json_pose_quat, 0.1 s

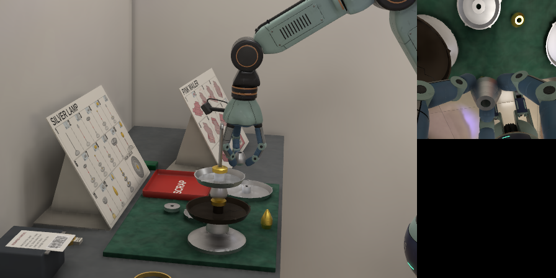R 486 36 170, 1 0 -100, -66 -75 -1, 26, tips 0 -21 145, 18 11 145, -17 11 145. Base. Camera 406 1402 601, 11 -96 -27, -99 -12 4
{"arm": {"position": [0.486, 0.036, 0.170], "rotation": [0.003, -0.936, 0.351, -0.005], "gripper": 0.026, "thumb": [0.000, -0.021, 0.145], "index": [0.018, 0.011, 0.145], "middle": [-0.017, 0.011, 0.145]}, "base": [0.000, 0.000, 0.000]}

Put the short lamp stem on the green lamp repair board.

{"arm": {"position": [0.482, 0.019, 0.121], "rotation": [0.002, -0.936, 0.352, -0.007], "gripper": 0.011, "thumb": [0.000, 0.004, 0.131], "index": [-0.011, -0.009, 0.123], "middle": [0.010, -0.008, 0.125]}}
